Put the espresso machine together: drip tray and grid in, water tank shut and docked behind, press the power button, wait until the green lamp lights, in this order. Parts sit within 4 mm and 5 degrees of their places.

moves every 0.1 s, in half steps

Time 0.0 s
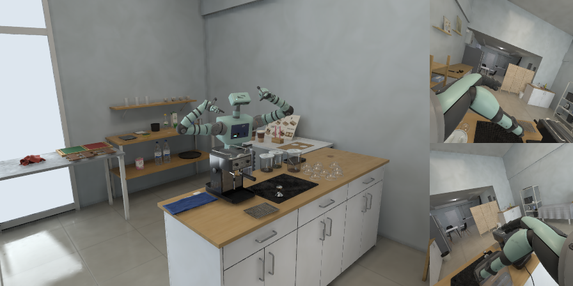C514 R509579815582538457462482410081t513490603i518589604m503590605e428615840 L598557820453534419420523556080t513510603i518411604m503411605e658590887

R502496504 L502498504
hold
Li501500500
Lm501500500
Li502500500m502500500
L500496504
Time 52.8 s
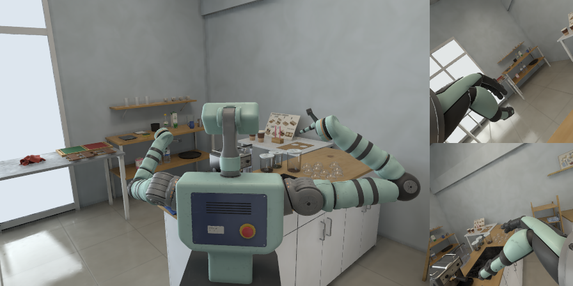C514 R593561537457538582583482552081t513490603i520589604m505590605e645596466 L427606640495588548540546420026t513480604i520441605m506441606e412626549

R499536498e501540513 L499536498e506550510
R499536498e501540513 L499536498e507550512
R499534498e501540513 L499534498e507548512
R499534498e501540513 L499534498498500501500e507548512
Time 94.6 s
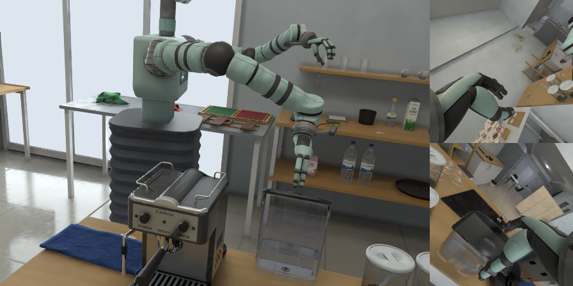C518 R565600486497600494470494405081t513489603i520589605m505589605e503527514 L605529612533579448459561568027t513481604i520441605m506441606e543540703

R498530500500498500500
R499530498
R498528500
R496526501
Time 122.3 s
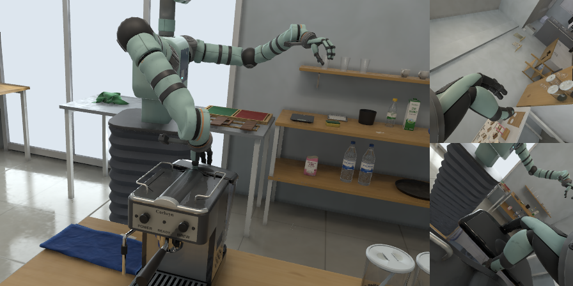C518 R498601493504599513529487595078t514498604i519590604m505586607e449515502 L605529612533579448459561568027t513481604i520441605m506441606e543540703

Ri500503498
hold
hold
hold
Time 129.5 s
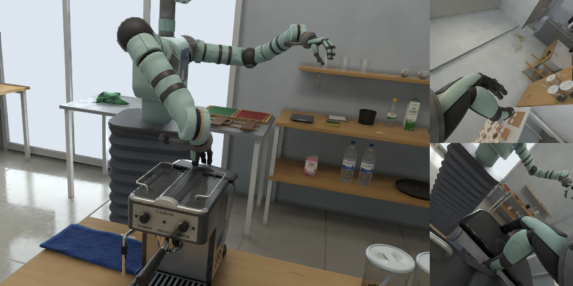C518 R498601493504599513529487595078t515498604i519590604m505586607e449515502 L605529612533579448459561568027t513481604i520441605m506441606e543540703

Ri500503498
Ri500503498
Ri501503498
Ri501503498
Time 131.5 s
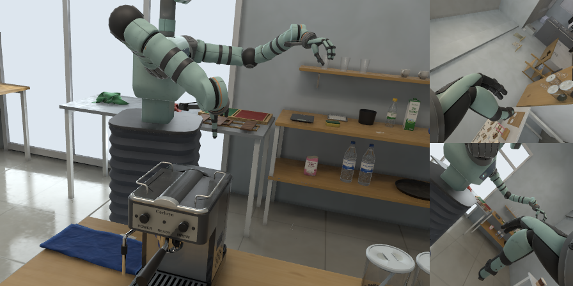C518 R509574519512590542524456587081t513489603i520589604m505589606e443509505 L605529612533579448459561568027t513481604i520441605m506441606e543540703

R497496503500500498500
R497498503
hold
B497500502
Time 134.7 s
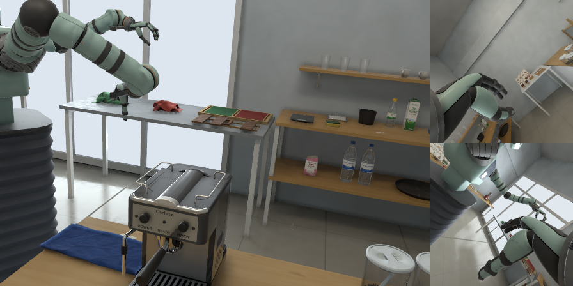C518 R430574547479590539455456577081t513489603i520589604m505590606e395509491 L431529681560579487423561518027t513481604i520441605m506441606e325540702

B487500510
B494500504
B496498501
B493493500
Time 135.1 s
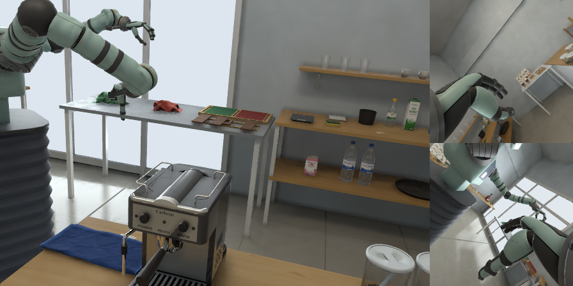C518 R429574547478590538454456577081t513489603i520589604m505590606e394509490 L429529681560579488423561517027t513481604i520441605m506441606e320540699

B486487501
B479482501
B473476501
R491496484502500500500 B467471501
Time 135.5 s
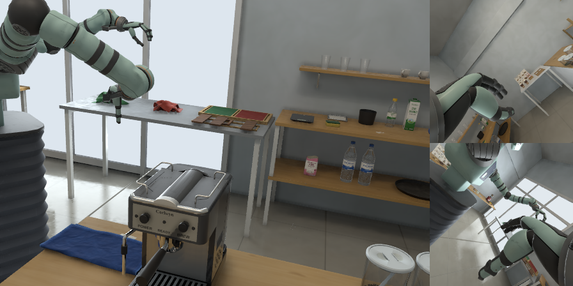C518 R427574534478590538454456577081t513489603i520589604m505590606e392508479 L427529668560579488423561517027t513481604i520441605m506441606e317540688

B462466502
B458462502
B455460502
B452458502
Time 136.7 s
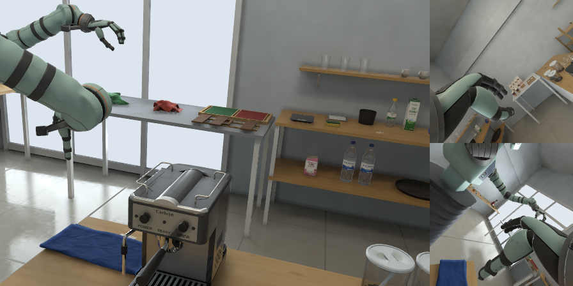C518 R418574454477589538452455576081t513489603i520589604m505590606e385509400 L416529588560579489422561515027t513481604i520441605m506441606e306540607

B469473501
B475478501
B482484501
B488490500
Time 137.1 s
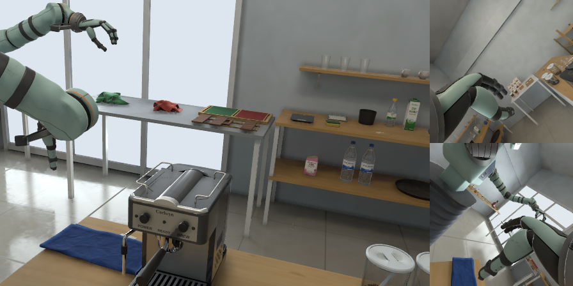C518 R417574440477589538452455575081t513489603i520589604m505590606e384509385 L413528574560579490422561515027t513481604i520441605m506441606e304540592

B494495500
hold
hold
hold
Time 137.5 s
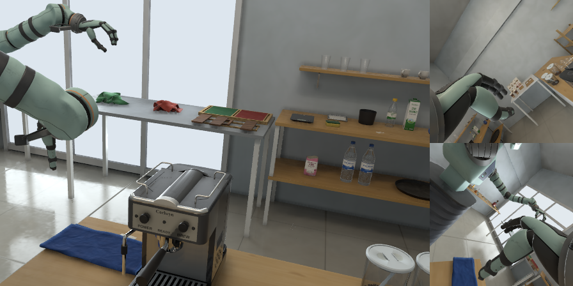C518 R417574441477590538452455576081t513489603i520589604m505590606e384509383 L414529575560579489422561515027t513481604i520441605m506441606e304540590

hold
hold
hold
hold
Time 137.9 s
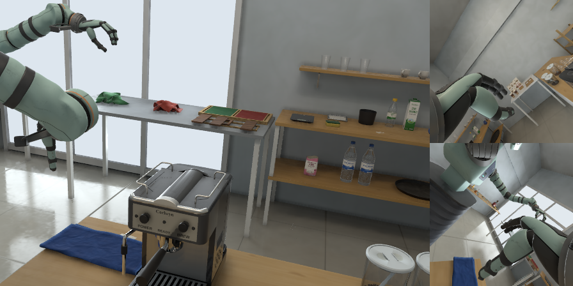C518 R417574440477589538452455576081t513489603i520589604m505590606e384509383 L414529574560579489422561515027t513481604i520441605m506441606e304540590

hold
hold
R505498497502506500500t500504501i500491501m500495499
R515502487504514499500t500505501
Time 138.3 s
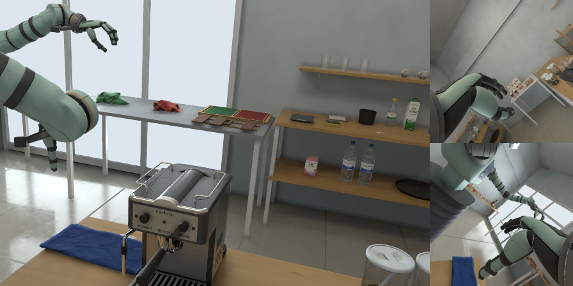C518 R418574440478589540455454577081t513491604i520585605m505587605e384509383 L414529575560579489422561515027t513481604i520441605m506441606e304540590

R527506480508522500500t500506501i500491501m500496500
R536510476511530498500t500507500i500493500m500494500
R541516473511532498500i500493500m500494500
R544520471511534498500t499505500i500494500
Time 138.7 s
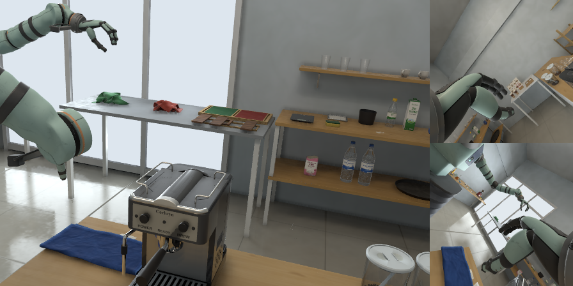C518 R428578434488585551472448581067t513499604i520575605m505581605e384510383 L414529574560579489422561515027t513481604i520441605m506441606e304540590

R544524471511534498500t499506500i500494500m500495500
R540528470513534499500t500506500i500494500m500495500
R538532468513534499500t500506500i500494500m500495500
R538536468511534498500t500506500i500494500m500495500
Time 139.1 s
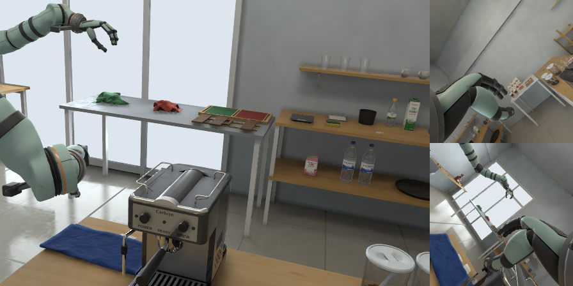C518 R438585428503580560494441580054t513505604i520568605m505575605e388514384 L414529574560579489422561515027t513481604i520441605m506441606e304540590

R538540468511534498500t500506500i500495500m500495500
R538540468511534498500t500505500i500495500m500495500
R539538472511534498500t500505500i500495500m500495500 L496496499
R538538476511534498500t500505500i500496500m500495500
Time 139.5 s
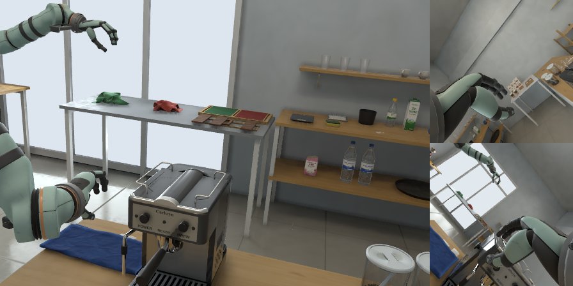C518 R448594421519575564513434574042t513511604i520562605m505569605e393521386 L414529574560579489422561515027t513481604i520441605m506441606e304540590

R537536482511534498500i500496500m500495500
R536534488513536499500t500504500i500496500m500495500
R534530494513536499500t500504500i500496500m500496500
R531526497511534498500t500504500i500496500m500496500
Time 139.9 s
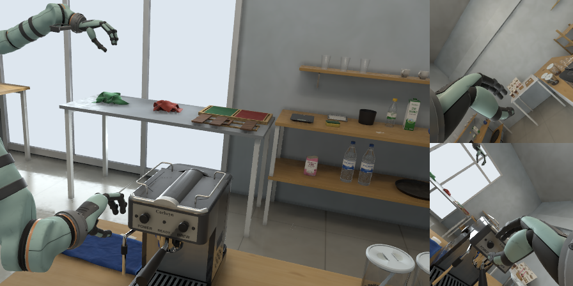C518 R457602418536569563531428562033t513516604i520558605m505564605e397529388 L414529574560579489422561515027t513481604i520441605m506441606e304540590

R531524501511532498500t500504500i500496500m501496500
R530522505511530498500t500504500i500496500m501496500
R521516507508524500500t500504500i500496500m500496500
R513508507504516499500t500504500i500496500m500496500
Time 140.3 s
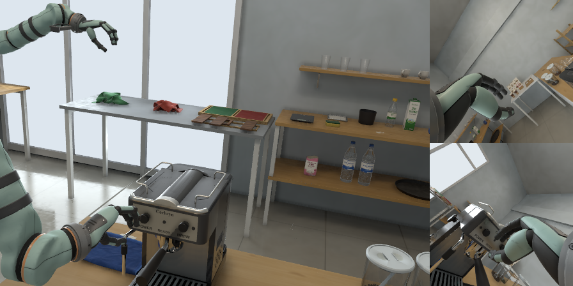C518 R464607419548565559542424550024t513520604i520553605m505559605e399534389 L414529574560579489422561515027t513481604i520441605m506441606e304540590

R505502505502508499500t500504500i500496500m500496500
Rt500504500i500496500m500496500
Rt500504500i500496500m500496500
Rt500504500i500496500m500496500
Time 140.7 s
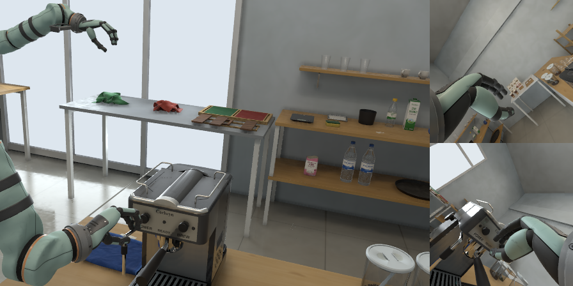C518 R465607419550564558542423548015t513524604i520548605m505554605e399535390 L414529574560579489422561515027t513481604i520441605m506441606e304540590

Rt500504500i500495500m500496500
Rt500504500i500495500m500496500
Rt500505500i500495500m500495500
Rt500505500m500495500
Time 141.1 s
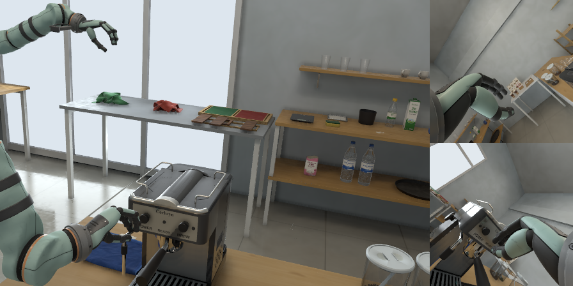C518 R465607419550564558542423548005t513529605i520543606m505549605e399535390 L414529574560579489422561515027t513481604i520441605m506441606e304540590

Rt500505500m500495500
R497496503t500505500m500495500
R502496517t500505500m500495500
R509496533t500503500m500499500
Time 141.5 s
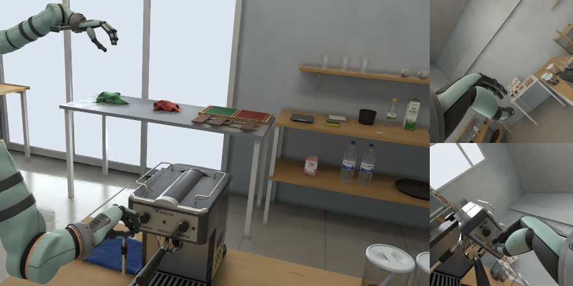C518 R466607422550564558542423548000t513534605i520542606m506544605e400535390 L414529574560579489422561515027t513481604i520441605m506441606e304540590

R511496540t500508497i499496498m499497498e511502515
R511496542t502519492i497491496m499492496e512500517
R507496532t504528485i496486493m499487492
R504496519t503520490i497490495m499491495
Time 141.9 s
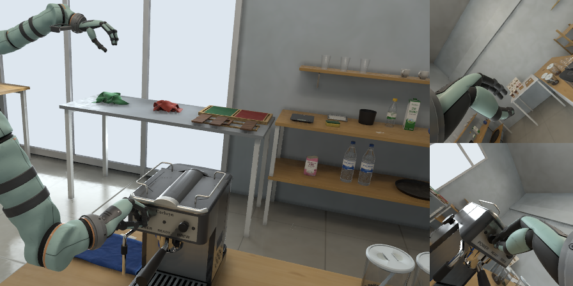C518 R468608429550564558542423548000t512540603i519541605m504541604e402535393 L414529574560579489422561515027t513481604i520441605m506441606e304540590

R501496513t502510496i499493498m500496498
R498494510t501500500i501498500m501501501
Rt500496501i500501501m502503502
R499496504
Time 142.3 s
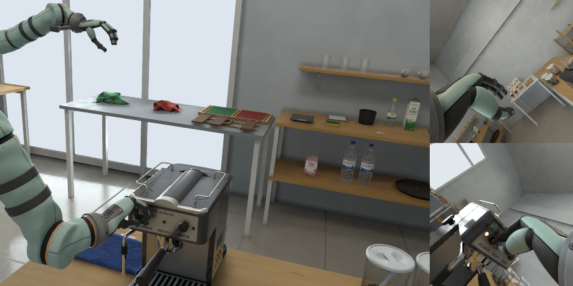C518 R469608430550564558542423548000t512538603i520540605m504542604e402535393 L414529574560579489422561515027t513481604i520441605m506441606e304540590

Rt500499499i500501500
Rt500500499
R498496501t500499500i502503501m500502501
R491494486t499488503i504513504m500513504
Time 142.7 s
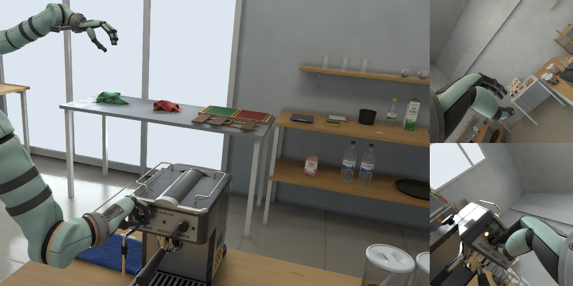C518 R469607430550564558542423548000t511535603i520539604m505543605e402535393 L414529574560579489422561515027t513481604i520441605m506441606e304540590

R487492466t499470503i505535504m500528505
R486488454t500458501i502546500m500544501
R486484445t501462497i499539497m500534498
R493474435
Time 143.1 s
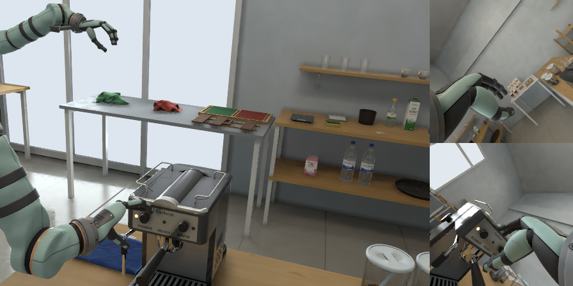C518 R467605420550564558542423548076t511495605i523584606m505584608e400534391 L414529574560579489422561515027t513481604i520441605m506441606e304540590

R497466425i497510497m500509497
R499462424
R500462430
R501468445t501500500i499500500m501501499
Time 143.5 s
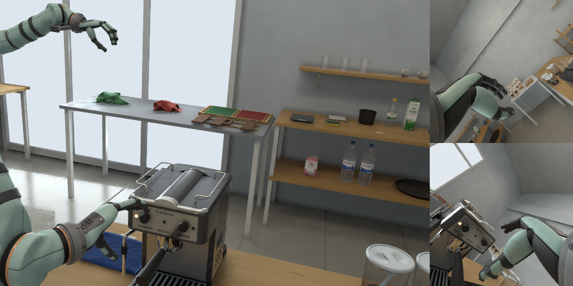C518 R467598403550564558542423548081t512489603i521590604m505589606e397532388 L414529574560579489422561515027t513481604i520441605m506441606e304540590

R500478463t501501501
R498488481
hold
hold
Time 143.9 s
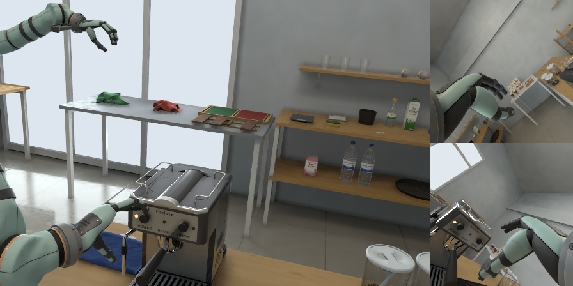C518 R467596400550564558542423548081t513489603i520589604m506590605e397532387 L414529574560579489422561515027t513481604i520441605m506441606e304540590

hold
hold
hold
hold
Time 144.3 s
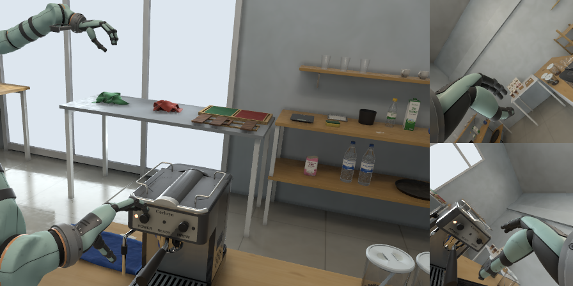C518 R467596400550564558542423548081t513490603i520589604m506590605e397532387 L414529574560579489422561515027t513481604i520441605m506441606e304540590

hold
hold
hold
hold
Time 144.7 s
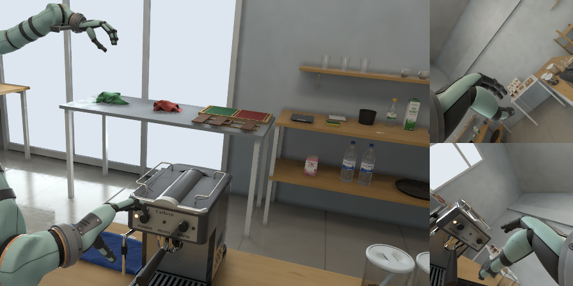C518 R467596400550564558542423548081t513490603i520589604m506590605e397532387 L414529574560579489422561515027t513481604i520441605m506441606e304540590

hold
hold
hold
hold
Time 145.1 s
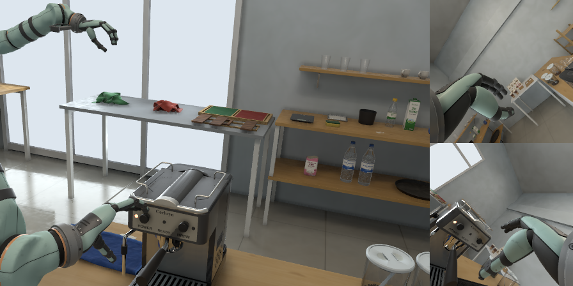C518 R467596400550564558542423548081t513490603i520589604m506590605e397532387 L414529574560579489422561515027t513481604i520441605m506441606e304540590

hold
hold
hold
hold
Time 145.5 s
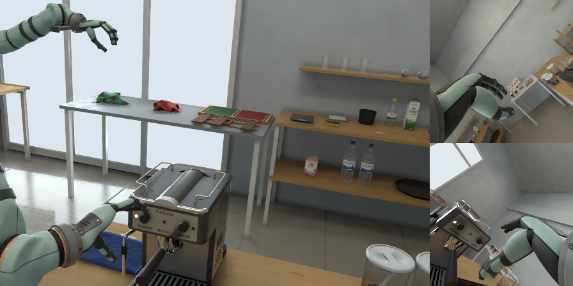C518 R467596400550564558542423548081t513490603i520589604m506590605e397532387 L414529574560579489422561515027t513481604i520441605m506441606e304540590

hold
hold
hold
hold
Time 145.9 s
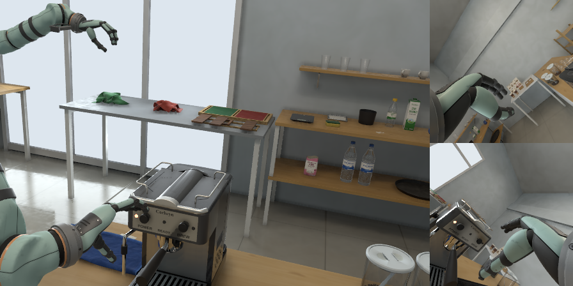C518 R467596400550564558542423548081t513490603i520589604m506590605e397532387 L414529574560579489422561515027t513481604i520441605m506441606e304540590

hold
hold
hold
hold
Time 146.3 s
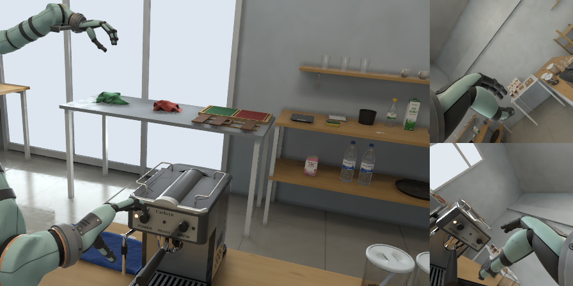C518 R467596400550564558542423548081t513490603i520589604m506590605e397532387 L414529574560579489422561515027t513481604i520441605m506441606e304540590

hold
hold
hold
hold
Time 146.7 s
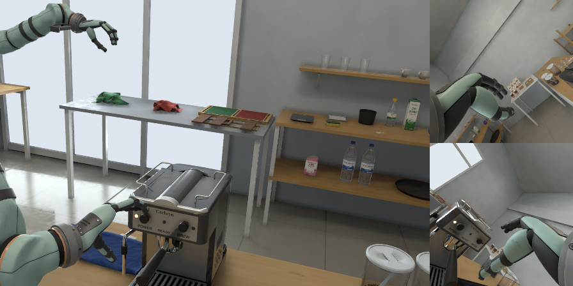C518 R467596400550564558542423548081t513490603i520589604m506590605e397532387 L414529574560579489422561515027t513481604i520441605m506441606e304540590

hold
hold
hold
hold
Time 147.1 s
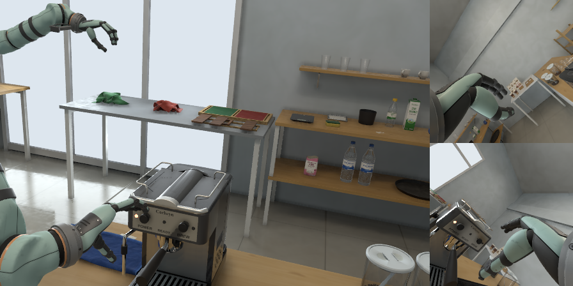C518 R467596400550564558542423548081t513490603i520589604m506590605e397532387 L414529574560579489422561515027t513481604i520441605m506441606e304540590

hold
hold
hold
hold
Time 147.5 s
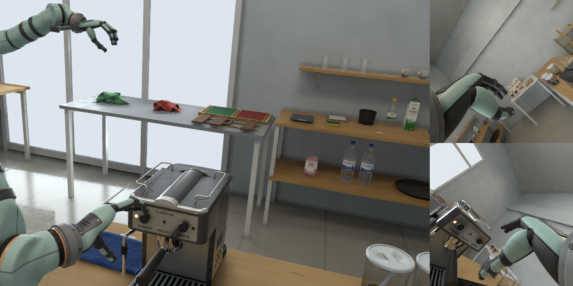C518 R467596400550564558542423548081t513490603i520589604m506590605e397532387 L414529574560579489422561515027t513481604i520441605m506441606e304540590

hold
hold
hold
hold
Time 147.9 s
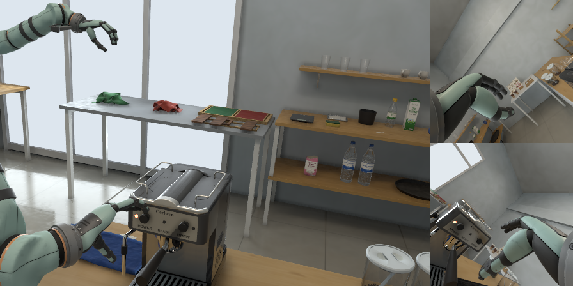C518 R467596400550564558542423548081t513490603i520589604m506590605e397532387 L414529574560579489422561515027t513481604i520441605m506441606e304540590

hold
hold
hold
hold
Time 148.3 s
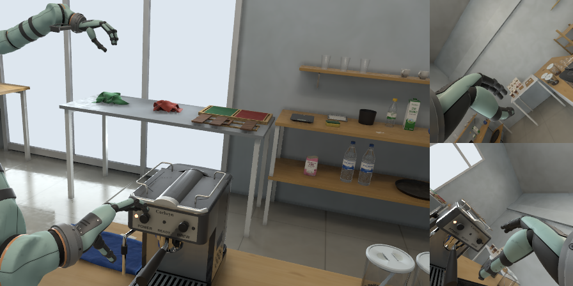C518 R467596400550564558542423548081t513490603i520589604m506590605e397532387 L414529574560579489422561515027t513481604i520441605m506441606e304540590

hold
hold
hold
hold
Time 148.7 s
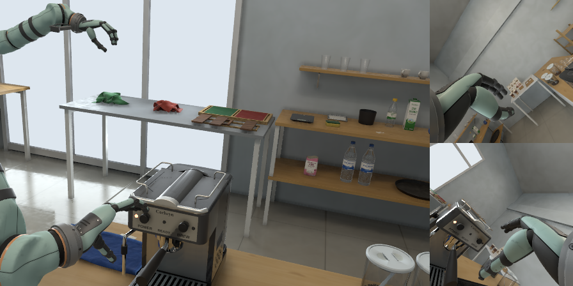C518 R467596400550564558542423548081t513490603i520589604m506590605e397532387 L414529574560579489422561515027t513481604i520441605m506441606e304540590

hold
hold
hold
hold
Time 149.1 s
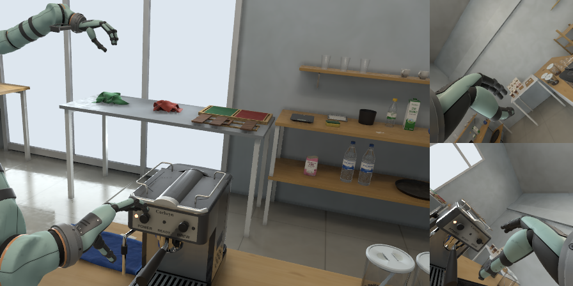C518 R467596400550564558542423548081t513490603i520589604m506590605e397532387 L414529574560579489422561515027t513481604i520441605m506441606e304540590

hold
hold
hold
hold
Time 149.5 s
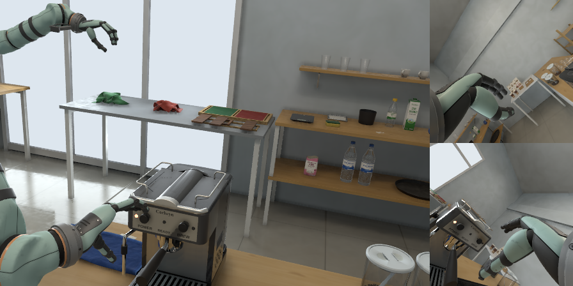C518 R467596400550564558542423548081t513490603i520589604m506590605e397532387 L414529574560579489422561515027t513481604i520441605m506441606e304540590

hold
hold
hold
hold
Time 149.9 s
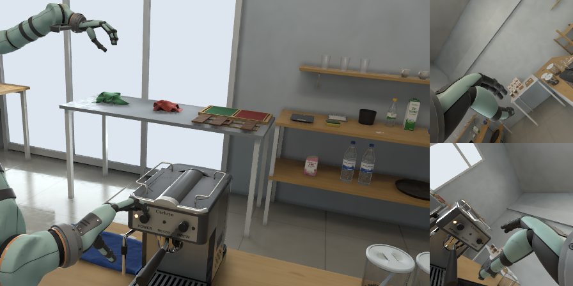C518 R467596400550564558542423548081t513490603i520589604m506590605e397532387 L414529574560579489422561515027t513481604i520441605m506441606e304540590

hold
hold
hold
hold
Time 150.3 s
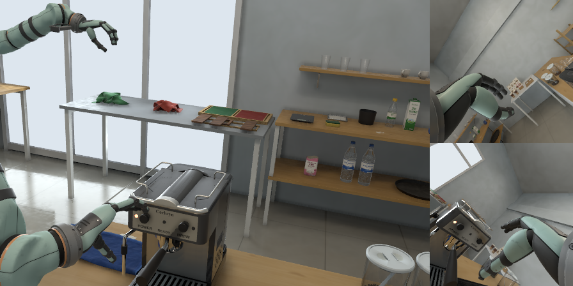C518 R467596400550564558542423548081t513490603i520589604m506590605e397532387 L414529574560579489422561515027t513481604i520441605m506441606e304540590

hold
hold
hold
hold
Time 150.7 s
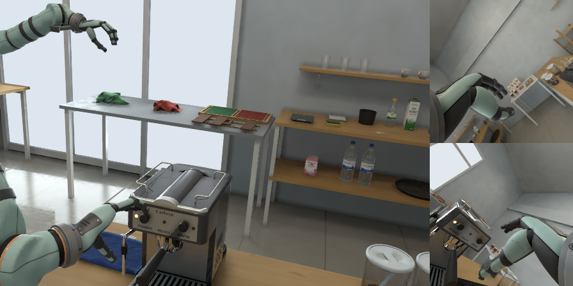C518 R467596400550564558542423548081t513490603i520589604m506590605e397532387 L414529574560579489422561515027t513481604i520441605m506441606e304540590

hold
hold
hold
hold
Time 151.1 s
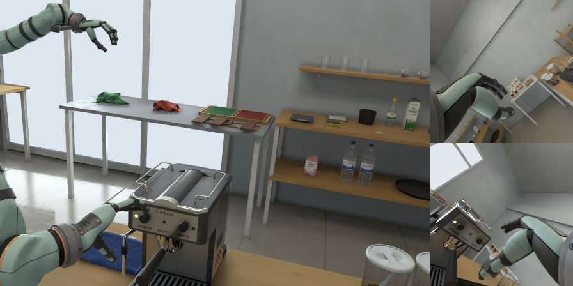C518 R467596400550564558542423548081t513490603i520589604m506590605e397532387 L414529574560579489422561515027t513481604i520441605m506441606e304540590

hold
hold
hold
hold
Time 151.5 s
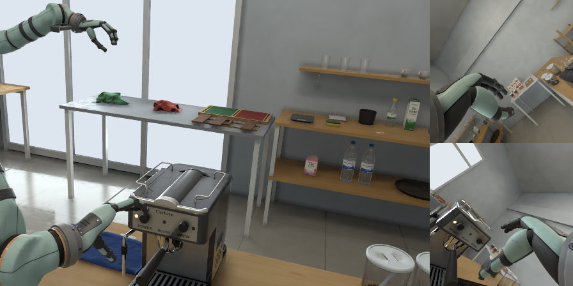C518 R467596400550564558542423548081t513490603i520589604m506590605e397532387 L414529574560579489422561515027t513481604i520441605m506441606e304540590

hold
hold
hold
hold
